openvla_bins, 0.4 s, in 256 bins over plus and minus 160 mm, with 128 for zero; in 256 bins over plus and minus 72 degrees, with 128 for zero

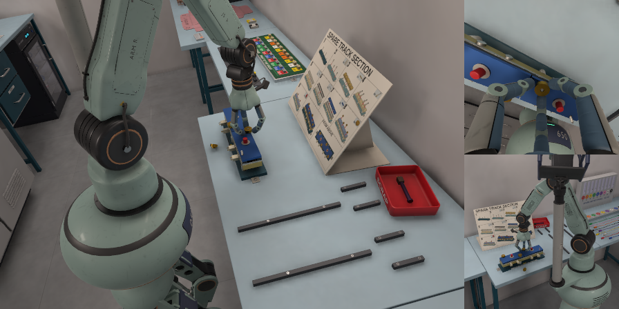R 49 -82 1023, 13 77 63, 18 61 -77, 27, tips 0 -22 146, 18 11 146, -18 10 147. Base. Camera 677, -13 -76 -63

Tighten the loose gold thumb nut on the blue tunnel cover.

129 128 128 117 59 71 53 128 128 128 128 128 128 127 129 128 128 128 128
